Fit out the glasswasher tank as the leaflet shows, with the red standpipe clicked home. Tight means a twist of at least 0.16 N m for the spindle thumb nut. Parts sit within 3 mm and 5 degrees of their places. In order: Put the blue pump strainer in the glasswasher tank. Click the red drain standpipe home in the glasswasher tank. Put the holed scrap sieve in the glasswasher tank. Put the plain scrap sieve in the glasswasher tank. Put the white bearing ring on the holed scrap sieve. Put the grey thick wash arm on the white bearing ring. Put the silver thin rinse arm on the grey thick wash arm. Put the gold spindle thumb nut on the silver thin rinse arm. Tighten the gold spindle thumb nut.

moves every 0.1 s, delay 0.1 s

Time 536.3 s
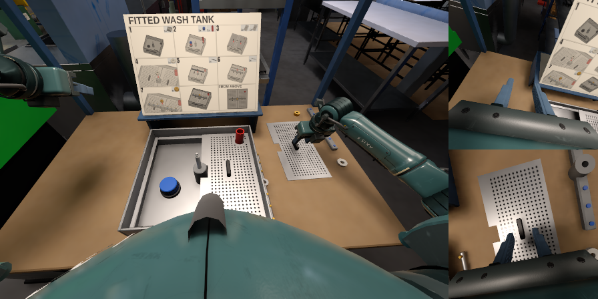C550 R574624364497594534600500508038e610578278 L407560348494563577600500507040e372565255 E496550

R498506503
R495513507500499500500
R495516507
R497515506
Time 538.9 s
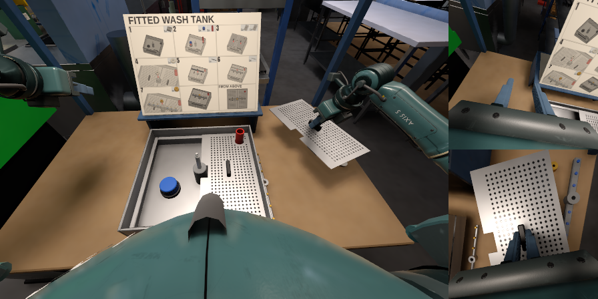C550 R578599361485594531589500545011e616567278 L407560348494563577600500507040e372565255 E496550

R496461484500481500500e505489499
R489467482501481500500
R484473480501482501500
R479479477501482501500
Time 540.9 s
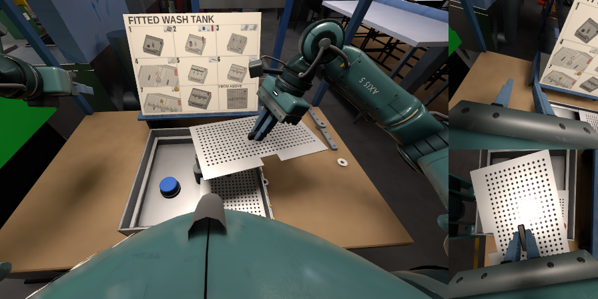C550 R516576323463592486465500594011e599561300 L407560348494563577600500507040e372565255 E496550

R470499495500481501500e473493518
R470500495500481500500e474489517
R471499496500482500500e472491515
R471499495500482501500e469492514
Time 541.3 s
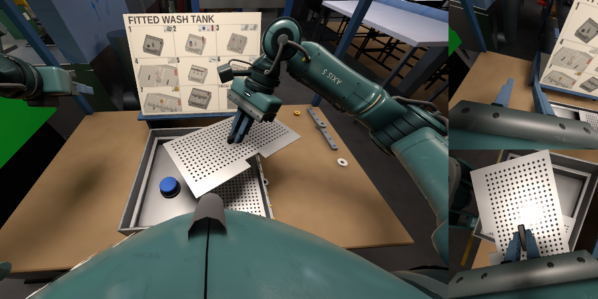C550 R503576321468592476439500579011e587558308 L407560348494563577600500507040e372566255 E496550

R470499495499481501500e470487513
R470499496500482501500e468486512
R471499496500482501500e465490510
R471500495500481500500e466487508
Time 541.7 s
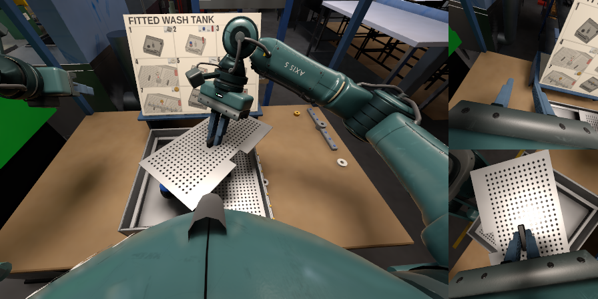C550 R490577319476591467419500559011e573553314 L407560348494563577600500507040e372565255 E496550

R471499496500481500500e464483507
R471499496500482501500e465486504
R471499496500482501500e465483502
R471499496500482500500e460483500
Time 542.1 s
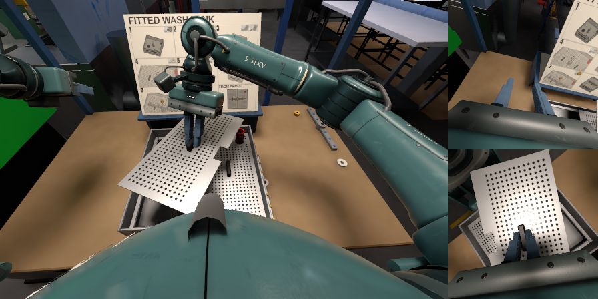C550 R479577317485591461407500536011e557548317 L407560348494563577600500507040e372566255 E496550

R471500497500481500500e458484497
R471500497500481501500e460484494
R473502497500483501500e461483491 Le500499500
R480515497500487500500e471493492
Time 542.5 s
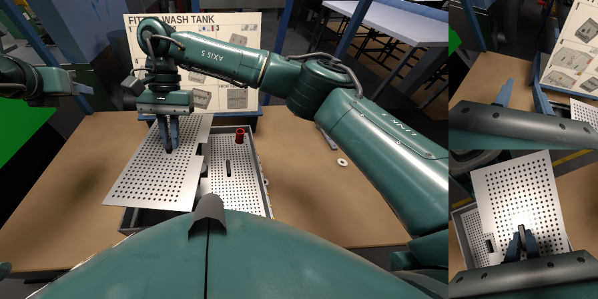C550 R464578315498591458400500504011e539540316 L407560348494563577600500507040e372565255 E496550

R488528499500492500500e483506494
R495528500
R499520500
R501510500
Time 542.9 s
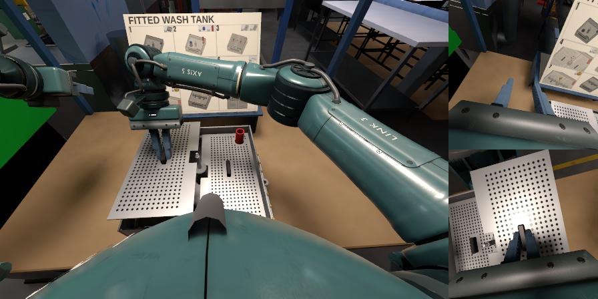C550 R460588315502591458400500494011e530541313 L407560348494563577600500507040e372565255 E496550

hold
hold
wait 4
R500503500500499500500
R500507500
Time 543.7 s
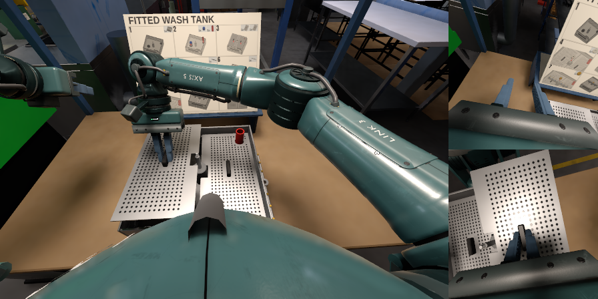C550 R460590315502591458400500494011e530543313 L407560348494563577600500507040e372565255 E496550

R500508500
R500508500
R500509500
R499510500
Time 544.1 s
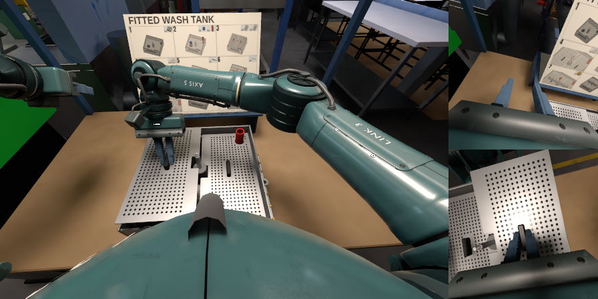C550 R460594315503591458400500493011e530544313 L407560348494563577600500507040e372565255 E496550

R499511501
R499512502
R499513502501500500500
R499512500
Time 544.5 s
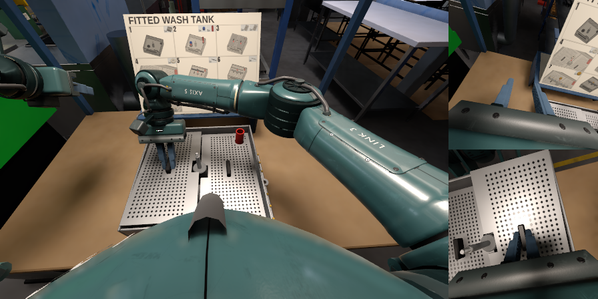C550 R459599315503591458400500493011e529547312 L407560348494563577600500507040e372565255 E496550

R499509499502500500500
R499506500504500500500
R500505500504500500500
R500505499503500501500
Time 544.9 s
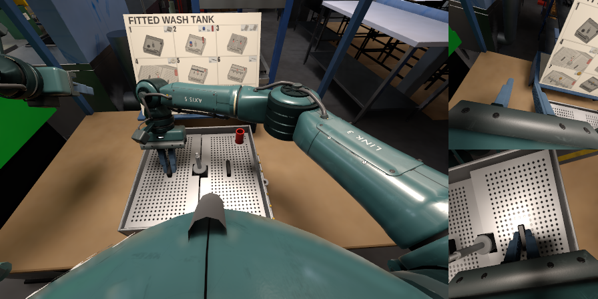C550 R459604315503592462400500493011e529549312 L407560348494563577600500507040e372565255 E496550

R500505499503500501500
R501504500503500500500
hold
R500499500
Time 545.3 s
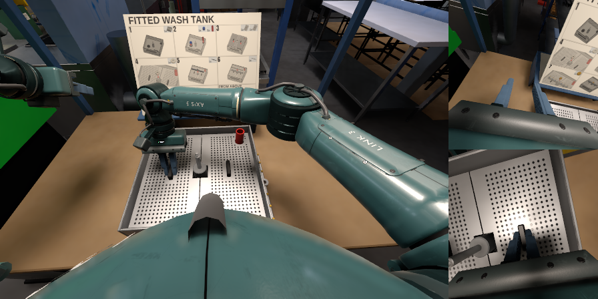C550 R459607315502594466400500493011e530549312 L407560348494563577600500507040e372565255 E496550

hold
hold
hold
R500500500500500500517
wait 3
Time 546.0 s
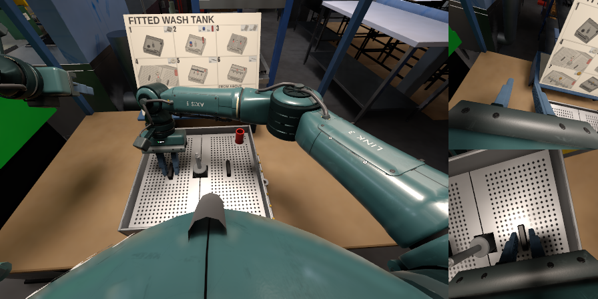C550 R459607315502594466400500493027e530549312 L407560348494563577600500507040e372565255 E496550

hold
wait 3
R500489504
R501476509500501500534
R508468515500506500500
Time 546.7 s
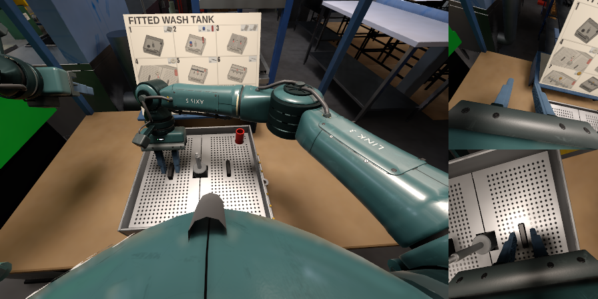C550 R459603316502594466400500494029e530549312 L407560348494563577600500507040e372565255 E496550

R517466519499511500500
R525470519498516500500
R529478517497518500500
R532484515497519501500
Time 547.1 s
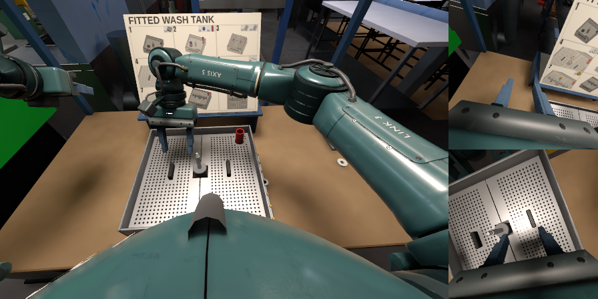C550 R467590324495593465401500513062e538542315 L407560348494563577600500507040e372565255 E496550

R534487513497519501500
R537490510497518501500
R539493507497518501500
R541497505497519501500
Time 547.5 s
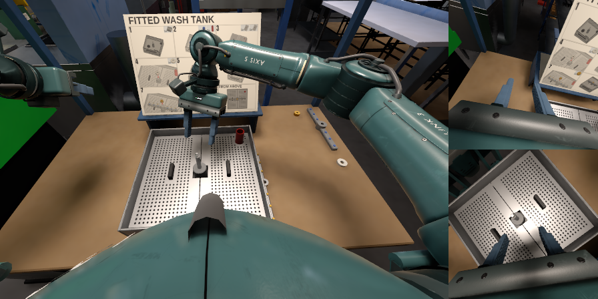C550 R483585329483592464408499540062e558541317 L407560348494563577600500507040e372565255 E496550

R544500503497519501500
R547503500497518501500e555501485
R548505498497518502500
R549506498497519502500
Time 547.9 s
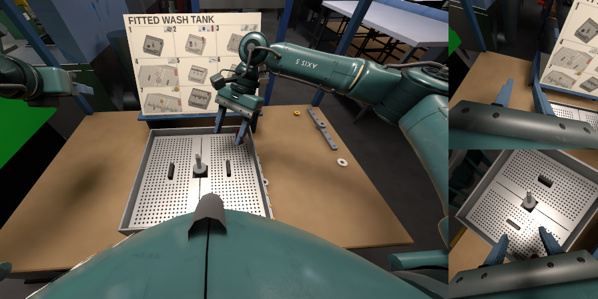C550 R500585330473590466421500562062e581542313 L407560348494563577600500507040e372565255 E496550

R550507498497519502500
R550507498498518502500
R550507497498518503500
R550507498498518503500
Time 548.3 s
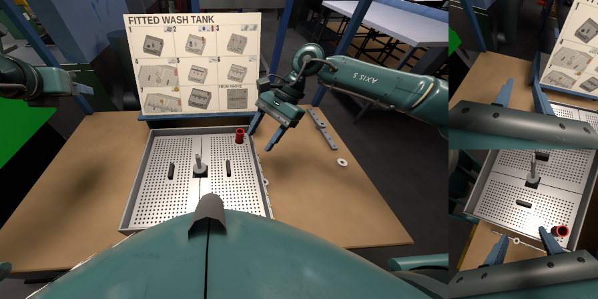C550 R522588329461588472442500582062e604545299 L407560348494563577600500507040e372565255 E496550

R550507498498518502500
R551507498499519502500
R551507498499519503500
R551508499499518503500
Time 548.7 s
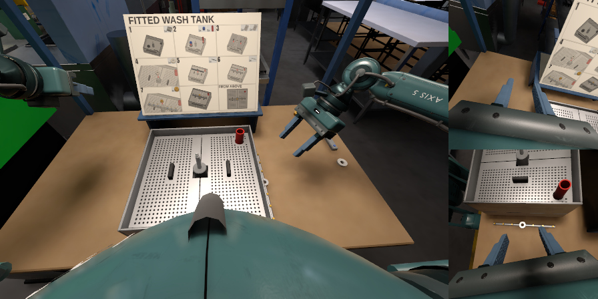C550 R547591328449585485471499596062e621545280 L407560348494563577600500507040e372565255 E496550

R550508499499518503500
R550508500500519503500
R550510501500519503500
R549512503500518504500
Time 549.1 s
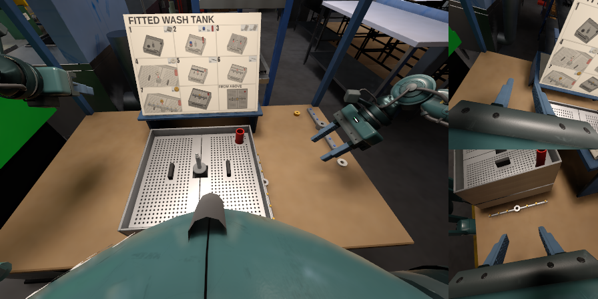C550 R566594328443582498496500600062e630543261 L407560348494563577600500507040e372565255 E496550

R548513505500518504500
R547515506501518503500
R547518508501519503500
R546520510501519504500
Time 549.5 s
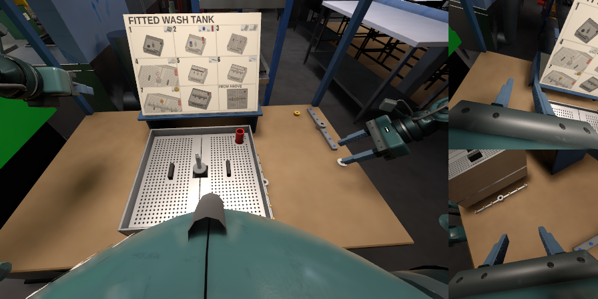C550 R590601330440578517527500596062e632539249 L407560348494563577600500507040e372565255 E496550

R545521511502518504500
R544523512503518504500
R542524514503518503500
R532528515502516502500
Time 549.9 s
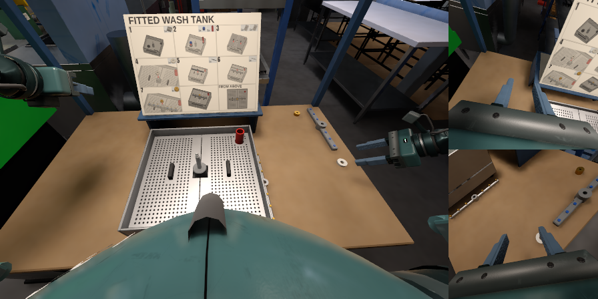C550 R607609335442574534550500586062e632539247 L407560348494563577600500507040e372565255 E496550

R521530515502512502500
R508525513501507501500
R499518509500503500500
R497509505
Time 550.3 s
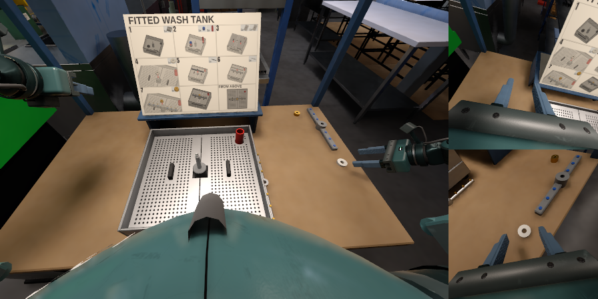C550 R617622342447571546566500576062e631544253 L407560348494563577600500507040e372565255 E496550

R498503502
hold
hold
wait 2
R495506503
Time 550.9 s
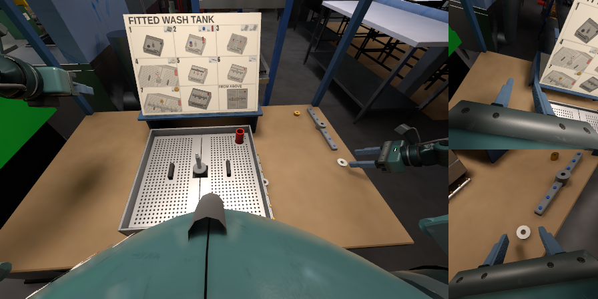C550 R616624343447571546566500575062e631545254 L407560348494563577600500507040e372565255 E496550

R490513505501500501500
R489516506e497505511
R492515506
R494513506
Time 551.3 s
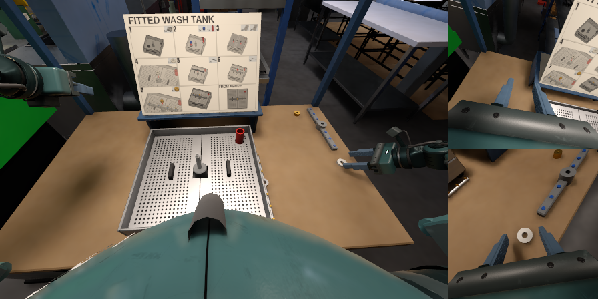C550 R613628344446570547566500575062e630547257 L407560348494563577600500507040e372565255 E496550

R495512503
R497507502
hold
hold
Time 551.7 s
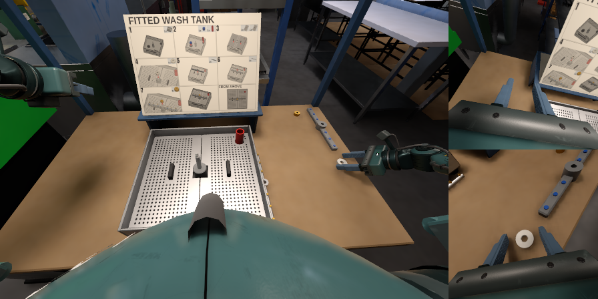C550 R611633346446570547566500575062e629549261 L407560348494563577600500507040e372565255 E496550

R500500500500500500461
hold
hold
hold
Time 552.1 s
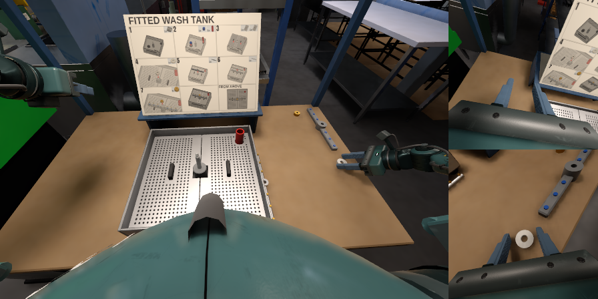C550 R611633346446570547566500575053e629549261 L407560348494563577600500507040e372565255 E496550

hold
hold
hold
hold
R498487500
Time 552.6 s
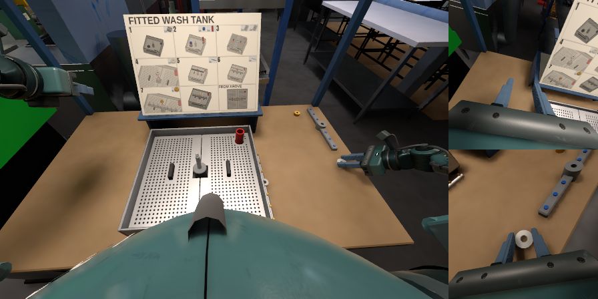C550 R611633346446570547566500575034e629549261 L407560348494563577600500507040e372565255 E496550

R494474499500498500500
R481467494500493500500
R466467490500488500500
R457470489499487500500
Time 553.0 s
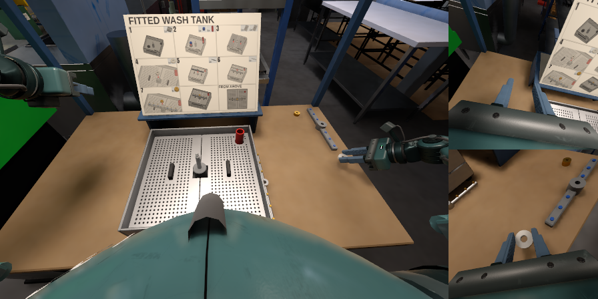C550 R605622344444570543560500580034e631545257 L407560348494563577600500507040e372565255 E496550

R452474488499489500500
R450478487500492500500
R448480487500495501500
R448481488500496501500
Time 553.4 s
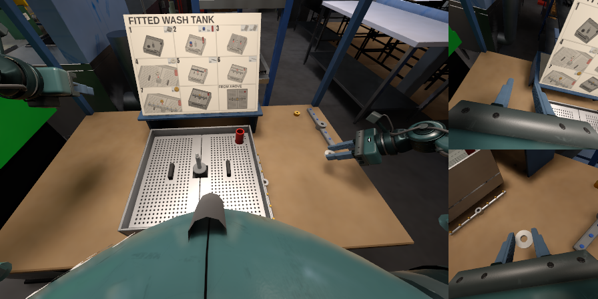C550 R584611339438571534548500588034e632542252 L407560348494563577600500507040e372565255 E496550

R448483488500496500500
R448483488500497500500
R449483487500497501500
R449482488500497501500
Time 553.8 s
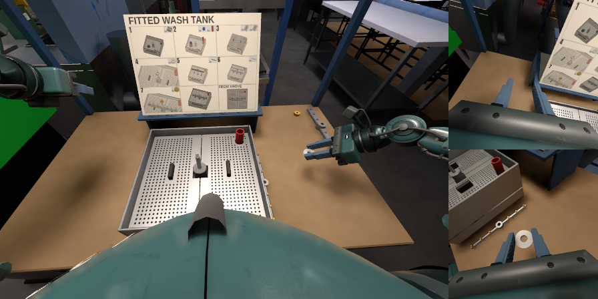C550 R561603333437571531543500590034e632541253 L407560348494563577600500507040e372565255 E496550

R448482488500497501500
R448483488500496500500e494503525
R448483487499496500500e491502530
R449482488499496501500e488503533
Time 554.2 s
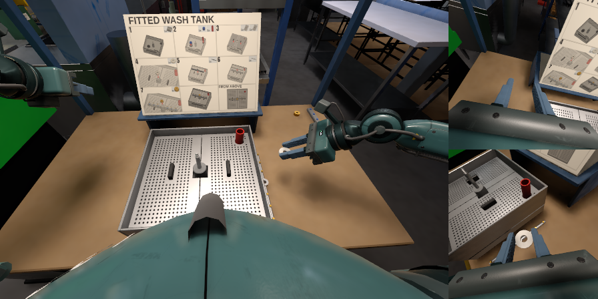C550 R538595328435571527538499592034e630543261 L407560348494563577600500507040e372565255 E496550

R449483488500496501500e485503536
R448483488500495500500e480502541
R448482488500494500500e476500543
R448482488499494501500e472499543
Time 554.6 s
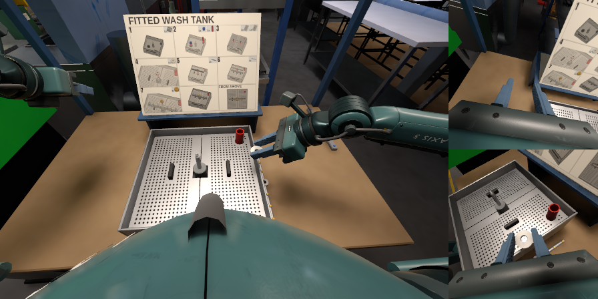C550 R516588322433571522531500595034e623544277 L407560348494563577600500507040e372565255 E496550

R449483488499494501500e467499542
R453484490500494500500e466498538
R459487491500495500500e466497532
R469494495500496501500e474498522
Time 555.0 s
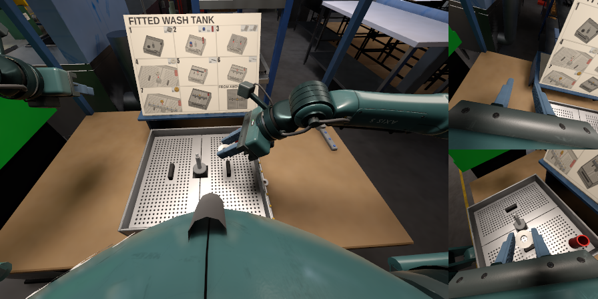C550 R494581317432571516522500597034e609544296 L407561348494563577600500507040e372566255 E496550

R480502498
R491503499
R497501500500500500500
hold
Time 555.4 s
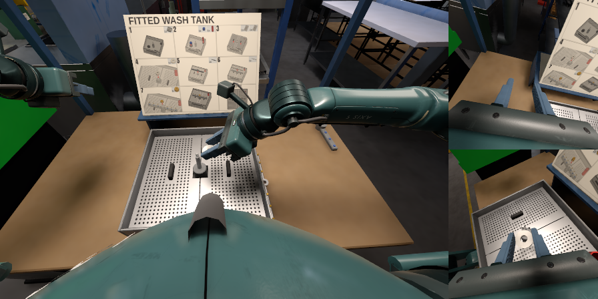C550 R487581316431571514520500598034e601544303 L407560348494563577600500507040e372565255 E496550

hold
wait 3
R490501502
R480503504
R479505504
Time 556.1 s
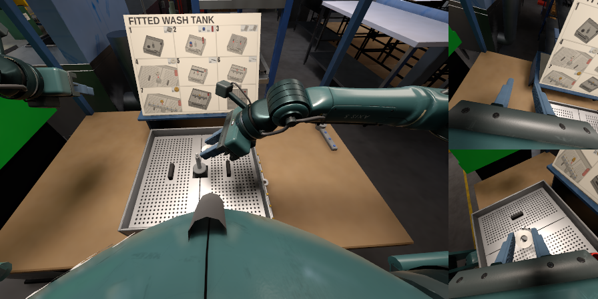C550 R485581317431571514520500598034e598544304 L407560349494563577600500507040e372565255 E496550

R484505503
R492507502
R498510501
R500512500
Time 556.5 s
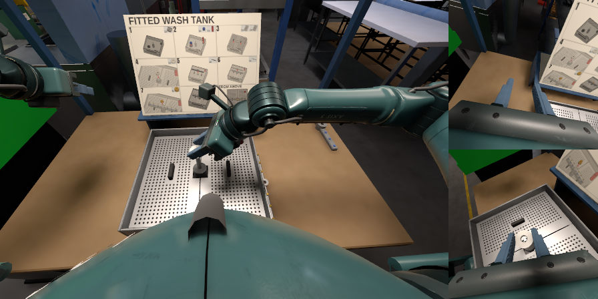C550 R478583318431571514520500598034e592546308 L407560348494563577600500507040e372565255 E496550

R501514500
R501518500
R500522500
R500525500e499510499
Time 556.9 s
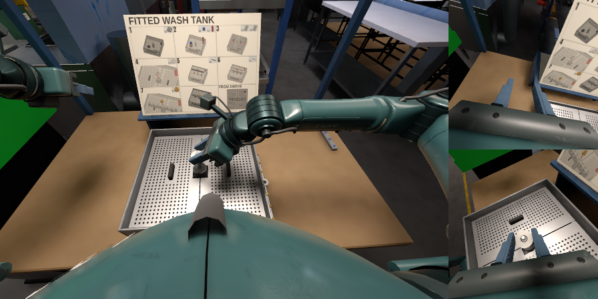C550 R478588318431571514520500598034e592550307 L407560348494563577600500507040e372565255 E496550

R500524499
R500518500
R501513500
hold
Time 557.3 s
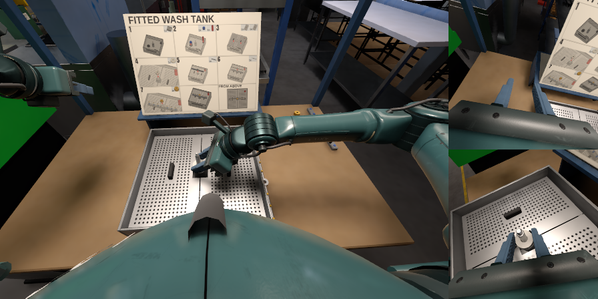C550 R478599318431571514520500598034e592554307 L407560348494563577600500507040e372565255 E496550

R500502500
hold
hold
hold
R500500500500500500500
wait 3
R500500500500500500518
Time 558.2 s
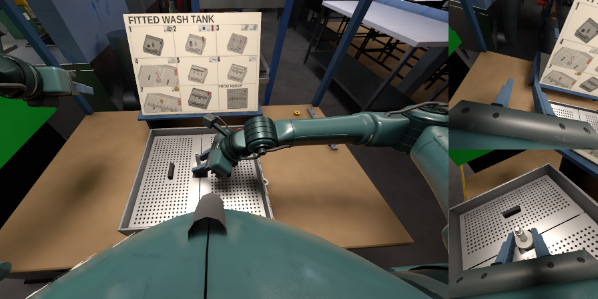C550 R478600318430570514520500598034e592555306 L407560348494563577600500507040e372565255 E496550

hold
hold
hold
hold
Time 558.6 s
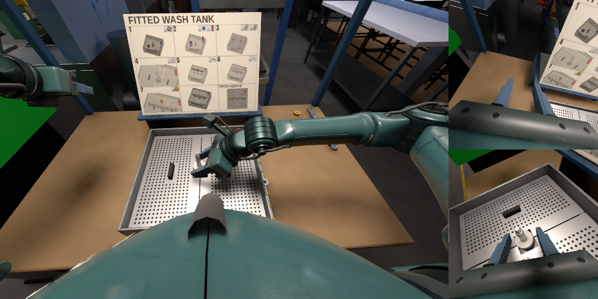C550 R478600318430570514520500598051e592555306 L407560348494563577600500507040e372565255 E496550

hold
R504490499
R511480500500501500514
R524477507500504500500
R536480515500507501500
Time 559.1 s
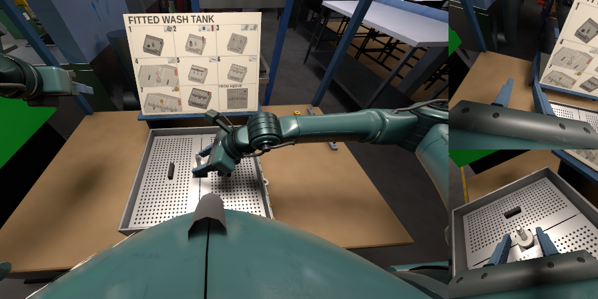C550 R480596318430570515520500598052e594553305 L407560348494563577600500507040e372565255 E496550

R543487521501510503500e539488473
R546494525501512503500
R547499526501513502500
R548501526501513502500
